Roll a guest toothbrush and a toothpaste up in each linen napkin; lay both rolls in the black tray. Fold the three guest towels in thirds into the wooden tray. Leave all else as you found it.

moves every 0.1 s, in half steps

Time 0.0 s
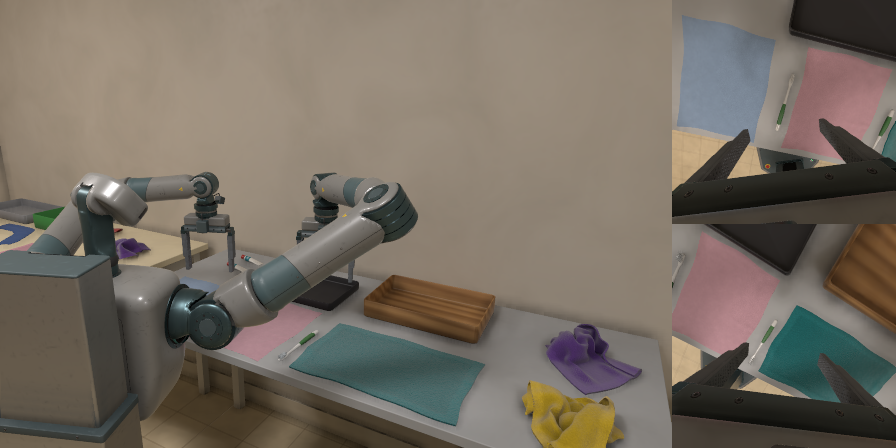C517 R493636568500600500599500487128e526564490 L402643603500600500599500487128e317586601

R498498499 L498498499
R499494497 L498496499
R497488497e500490504 L498488499e502492501
R497476497e500478504 L497476497e502480501
R496462499e500462504 L497462497e502466501
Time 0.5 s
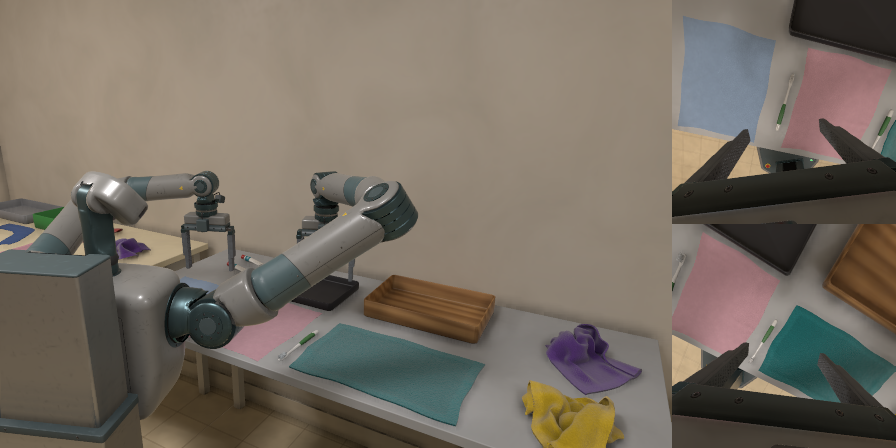C517 R493634568500600500599500487128e526563490 L402641603500600500599500487128e318585601

R496450499e499452504 L497450497e502454501
R498438499e497444503 L498438499e503446499
R499434497e497442503 L498434499e503444499
R499436497e499442504 L499436497e503446499
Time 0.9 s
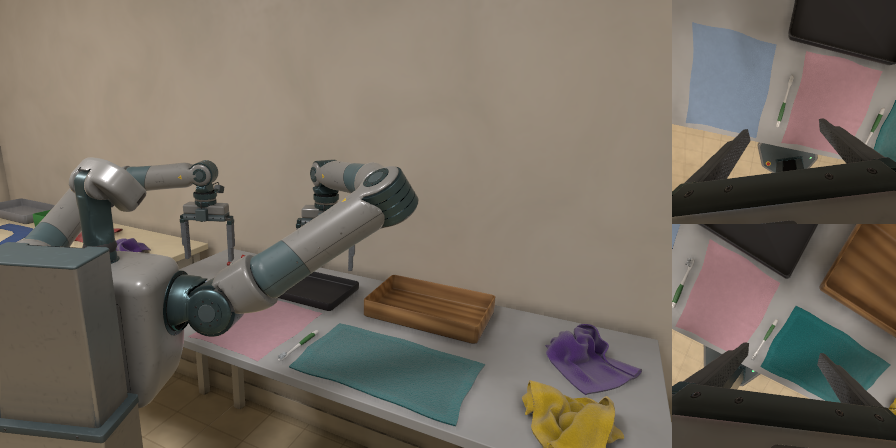C517 R493626568500600500599500487128e526555490 L402632603500600500599500487128e318577601

R497440497e499444504 L497442497e502446501
R496442499e500444504 L497444497e502448501
R498440499e500444506 L496442499e502446501
R498440499e500442504 L498440499e502446501
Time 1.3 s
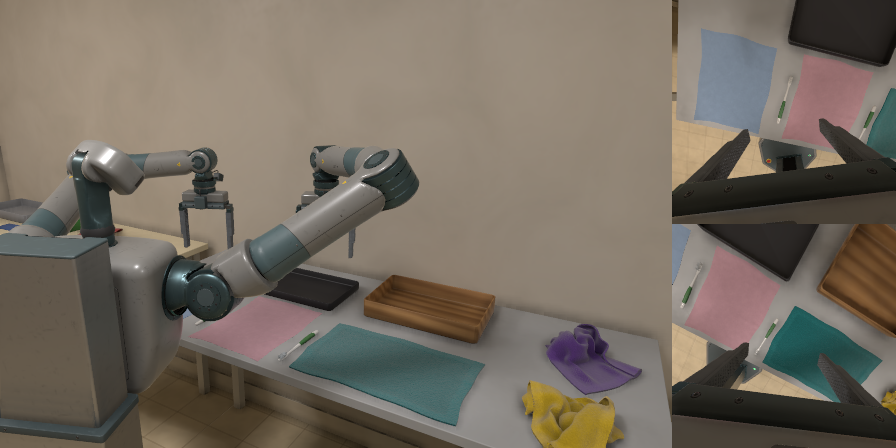C517 R493616568500600500599500487128e525546490 L402623603500600500599500487128e318568601

R498438499e499442504 L498440499e502444501
R497442497e499444504 L498442499e502446501
R497444497e500446504 L497446497e502448501
R497444497e500446504 L497444497e502448501
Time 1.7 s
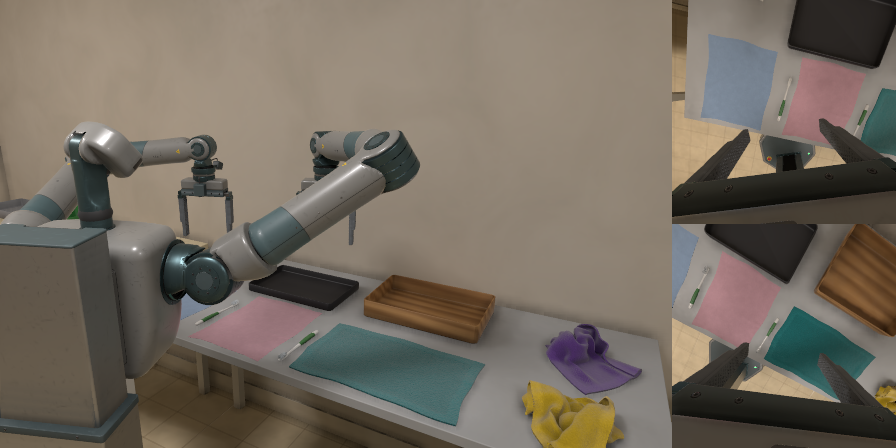C517 R493607568500600500599500487128e525537489 L402614603500600500599500487128e318558601

R498446499e500446504 L497446497e502450501
R498448499e500446506 L498448499e502450501
R498446499e500446506 L498446499e502450501
R497442497e500444504 L498444499e502448501
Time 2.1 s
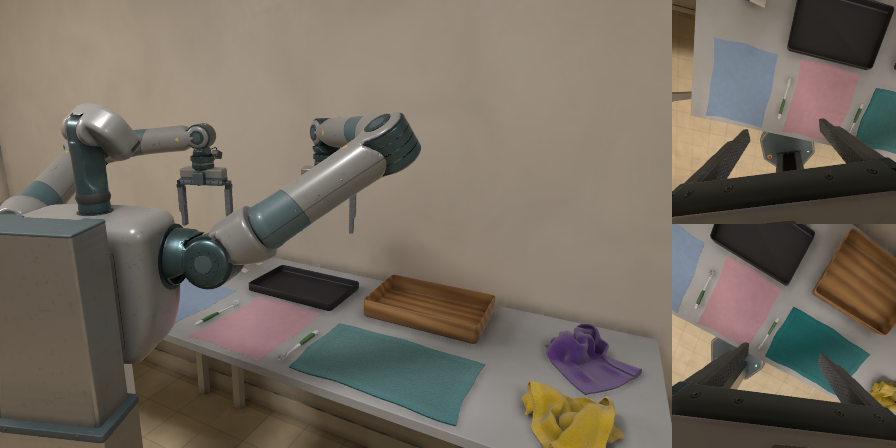C517 R493599568500600500599500487128e525528490 L402606603500600500599500487128e318550601

R497440497e500442504 L497440497e502446501
R497438497e500442504 L497440497e502444501
R497440497e500442504 L497440497e502446501
R496440499e500442506 L498442499e502446501
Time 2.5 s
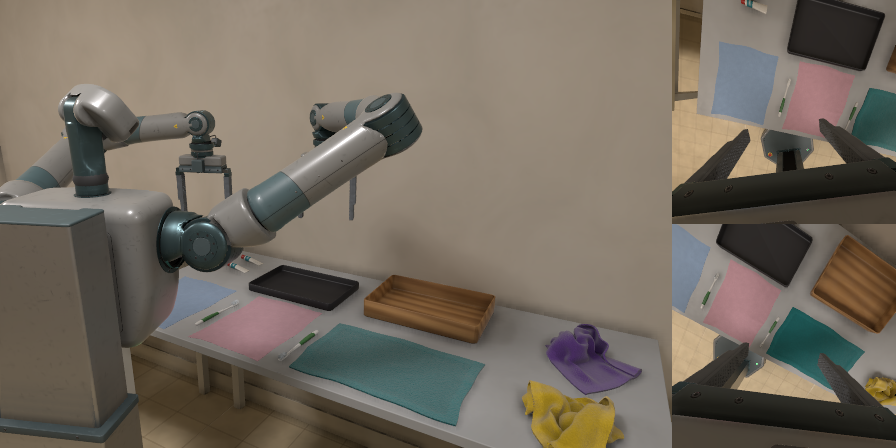C517 R493589568500600500599500487128e526519489 L402596603500600500599500487128e317541601

R498446499e500444506 L498446499e502448501
R498454499e502448507 L498454499e501454503
R499466497e502460505 L497466497e501464503
R497480497 L497480497
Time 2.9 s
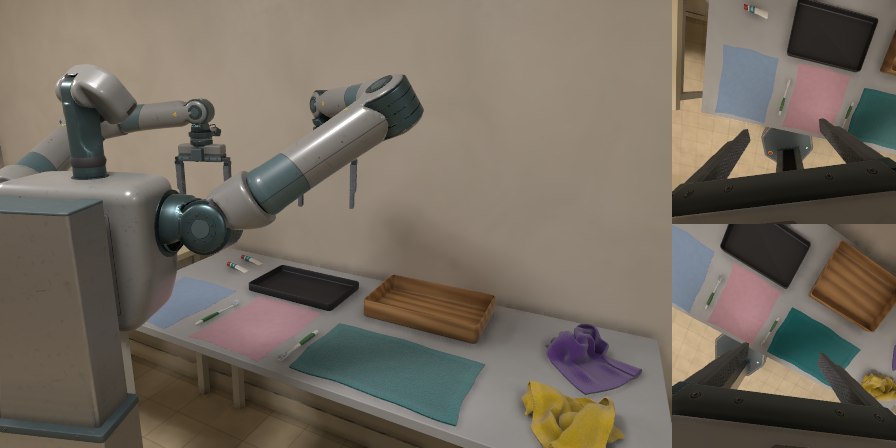C517 R493582568500600500599500487128e526511490 L402589603500600500599500487128e318533601

hold
hold
hold
B502502497
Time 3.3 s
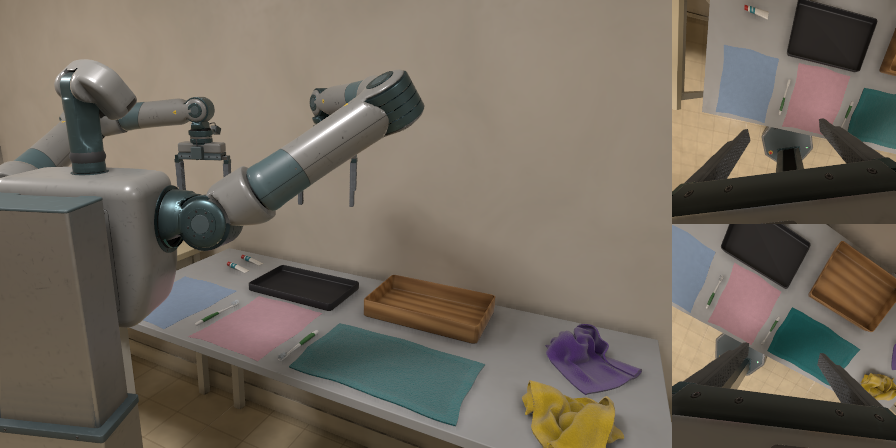C517 R493581568500600500599500487128e526510490 L402588603500600500599500487128e317531601

B507510487
B516521473
B525532458
B533540447
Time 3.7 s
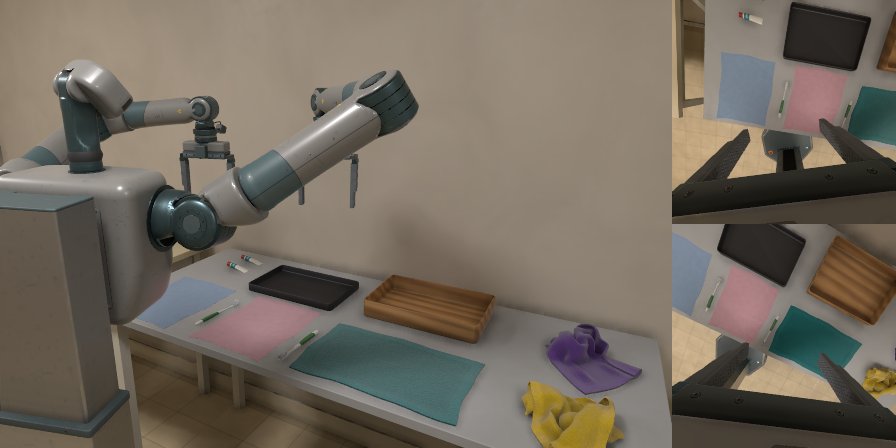C517 R493581565499600500598501480128e519509486 L405587607500600500598500479128e320532612

B537546440
B539548438
B537546439
B534541444
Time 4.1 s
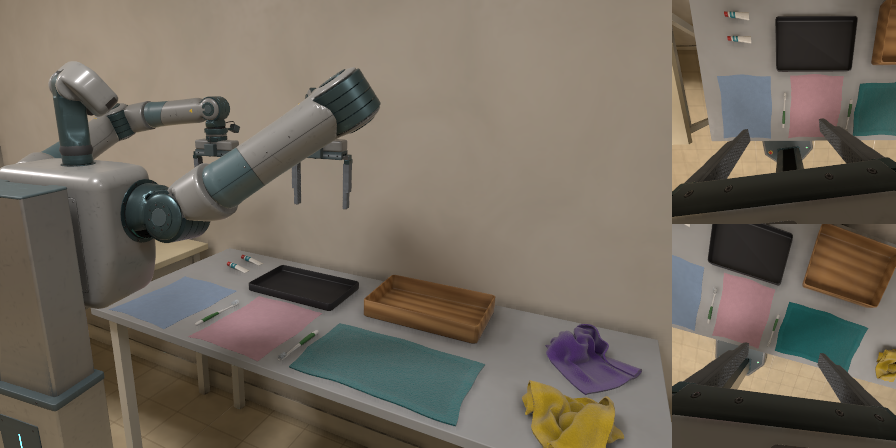C517 R490581564500600500593500462128e502510479 L410588620500600499593500462128e329531639

B528534453
B520524466
B510513482
hold
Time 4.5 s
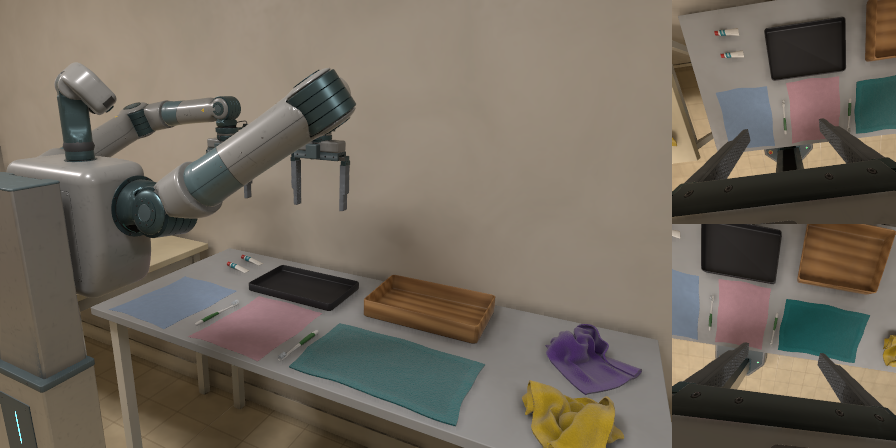C517 R489581562500600500588500453128e492510475 L416588626500600499588500453128e337531653

hold
hold
hold
hold
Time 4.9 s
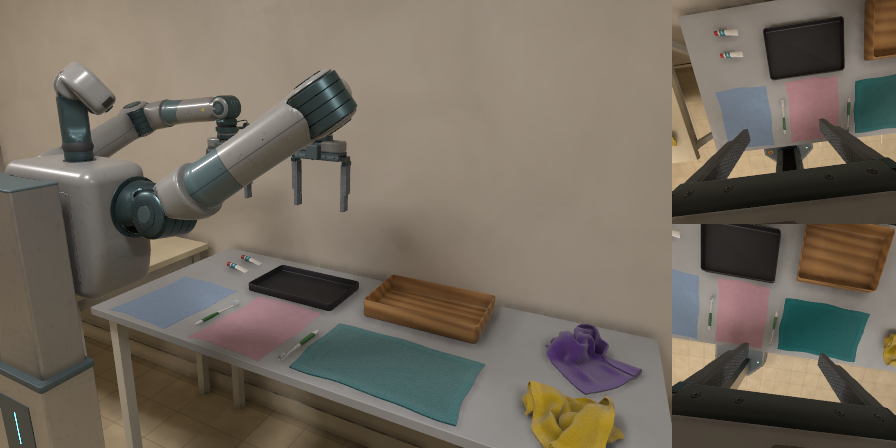C517 R490581560500600500588501453128e492510475 L416587624500600500588500453128e337531653

hold
hold
hold
hold
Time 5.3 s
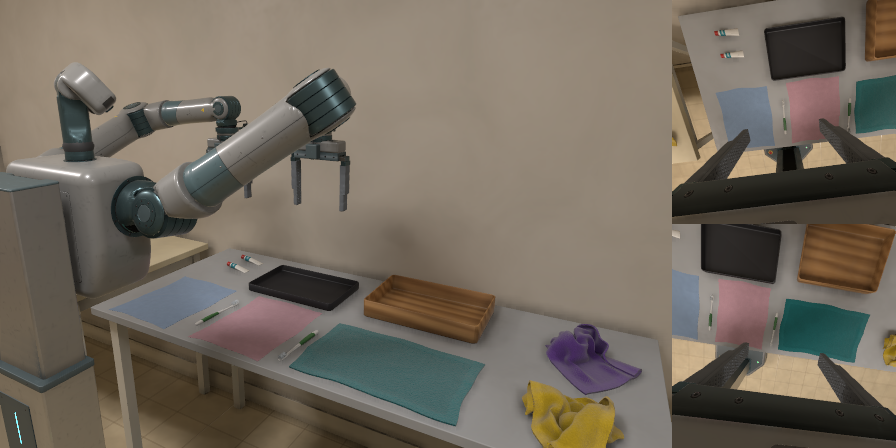C517 R489581561500600500588500453128e492510476 L416588625500600500588500453128e336531653

hold
hold
hold
hold
